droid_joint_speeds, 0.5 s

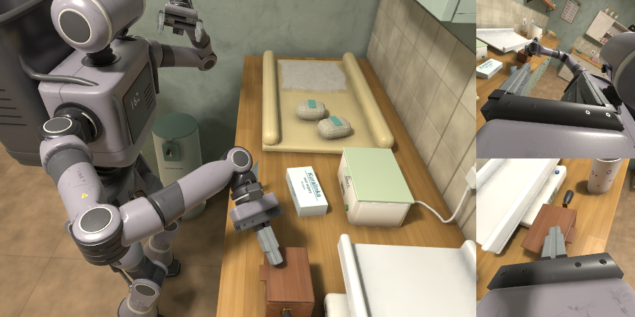R joints 86 55 -85 102 -147 102 97, 541 -428 112, 46 -68 -57, -84 -55 -2, 0. L joints 57 44 1 143 -72 64 34, 252 105 361, 22 -97 -7, -94 -23 27, 94. Torso joints 384. Camera 507 -830 708, -8 76 -65, 99 10 0

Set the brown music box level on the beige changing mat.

[0.09, -0.07, 0.18, -0.45, 0.48, 0.00, -0.08, 0.43, -0.03, 0.00, 0.02, 0.02, 0.00, 0.00, -0.01, 0.00, 0.005]
